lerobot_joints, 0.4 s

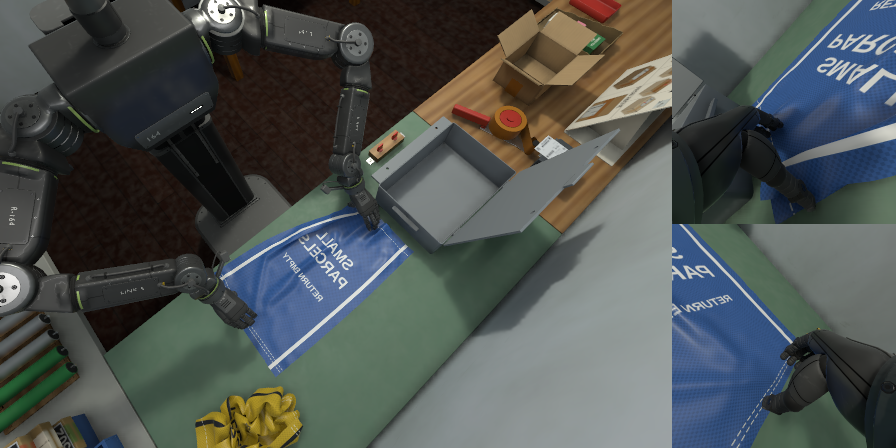R joints 78 48 -111 109 31 -53 82, 516 -169 78, 0 0 -100, 99 10 0, 54, tips 12 6 105, 18 73 105, 4 72 105, -10 73 103, -23 75 92. L joints 65 57 -105 100 21 -40 80, 512 265 10, 2 0 -100, -100 4 -2, 81, tips 13 15 102, 17 -90 104, 3 -96 104, -11 -90 102, -23 -85 87. Torso joints 779. Base. Camera 748 -40 951, -27 23 -94, 66 75 -1
{"right_j1.pos": 78.5, "right_j2.pos": 48.0, "right_j3.pos": -110.5, "right_j4.pos": 109.2, "right_j5.pos": 30.6, "right_j6.pos": -53.2, "right_j7.pos": 82.4, "right_grip.pos": 67, "right_thumb_x.pos": 12.3, "right_thumb_y.pos": 6.1, "right_thumb_z.pos": 104.6, "right_index_x.pos": 17.6, "right_index_y.pos": 72.5, "right_index_z.pos": 105.3, "right_middle_x.pos": 3.6, "right_middle_y.pos": 72.3, "right_middle_z.pos": 105.0, "right_ring_x.pos": -10.1, "right_ring_y.pos": 72.9, "right_ring_z.pos": 102.6, "right_little_x.pos": -23.4, "right_little_y.pos": 74.5, "right_little_z.pos": 91.9, "left_j1.pos": 64.6, "left_j2.pos": 57.1, "left_j3.pos": -104.9, "left_j4.pos": 99.8, "left_j5.pos": 21.0, "left_j6.pos": -40.3, "left_j7.pos": 80.3, "left_grip.pos": 100, "left_thumb_x.pos": 12.9, "left_thumb_y.pos": 15.2, "left_thumb_z.pos": 101.5, "left_index_x.pos": 17.3, "left_index_y.pos": -89.8, "left_index_z.pos": 104.0, "left_middle_x.pos": 3.2, "left_middle_y.pos": -95.8, "left_middle_z.pos": 104.0, "left_ring_x.pos": -10.6, "left_ring_y.pos": -90.0, "left_ring_z.pos": 102.0, "left_little_x.pos": -22.7, "left_little_y.pos": -85.1, "left_little_z.pos": 87.2, "t1.pos": 778.8, "forward.pos": 0.0, "left.pos": 0.0, "turn_left.pos": 0.0}

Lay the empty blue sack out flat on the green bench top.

{"right_j1.pos": 78.5, "right_j2.pos": 48.0, "right_j3.pos": -110.5, "right_j4.pos": 109.1, "right_j5.pos": 30.7, "right_j6.pos": -53.2, "right_j7.pos": 82.4, "right_grip.pos": 67, "right_thumb_x.pos": 12.2, "right_thumb_y.pos": 6.4, "right_thumb_z.pos": 104.7, "right_index_x.pos": 17.6, "right_index_y.pos": 72.4, "right_index_z.pos": 105.3, "right_middle_x.pos": 3.6, "right_middle_y.pos": 72.0, "right_middle_z.pos": 105.0, "right_ring_x.pos": -10.1, "right_ring_y.pos": 72.4, "right_ring_z.pos": 102.6, "right_little_x.pos": -23.5, "right_little_y.pos": 74.7, "right_little_z.pos": 91.9, "left_j1.pos": 64.0, "left_j2.pos": 57.7, "left_j3.pos": -104.9, "left_j4.pos": 100.7, "left_j5.pos": 20.4, "left_j6.pos": -40.5, "left_j7.pos": 80.7, "left_grip.pos": 93, "left_thumb_x.pos": 12.9, "left_thumb_y.pos": 7.2, "left_thumb_z.pos": 104.1, "left_index_x.pos": 17.3, "left_index_y.pos": -89.4, "left_index_z.pos": 104.1, "left_middle_x.pos": 3.2, "left_middle_y.pos": -90.6, "left_middle_z.pos": 105.0, "left_ring_x.pos": -10.5, "left_ring_y.pos": -90.5, "left_ring_z.pos": 101.8, "left_little_x.pos": -23.2, "left_little_y.pos": -87.7, "left_little_z.pos": 85.5, "t1.pos": 778.6, "forward.pos": 0.1, "left.pos": 0.1, "turn_left.pos": 0.0}
